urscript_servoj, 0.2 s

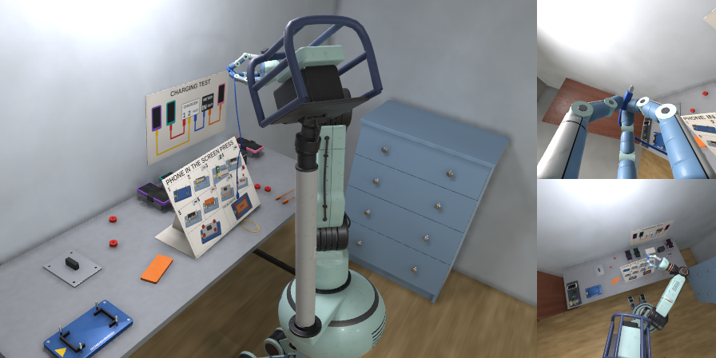R joints 53 -7 100 92 96 86, 415 -100 612, 73 67 -8, -11 0 -99, 4, tips 0 -13 146, 5 6 144, -7 6 145. Torso joints 229. Base. Camera -408 1037 1072, 42 -75 -51, -83 -55 11
servoj([0.9283, -0.1304, 1.7409, 1.6104, 1.6699, 1.5003])
rq_move(248)
set_thumb([0.000, -0.013, 0.146])
set_index([0.005, 0.006, 0.144])
set_middle([-0.007, 0.006, 0.145])
set_torso([0.229])
set_base([0.000, 0.000, 0.0000])

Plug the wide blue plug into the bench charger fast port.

servoj([0.9302, -0.1307, 1.7414, 1.6109, 1.6722, 1.5003])
rq_move(255)
set_thumb([0.000, 0.000, 0.139])
set_index([-0.005, -0.003, 0.137])
set_middle([0.006, -0.004, 0.136])
set_base([-0.001, -0.034, 0.0019])
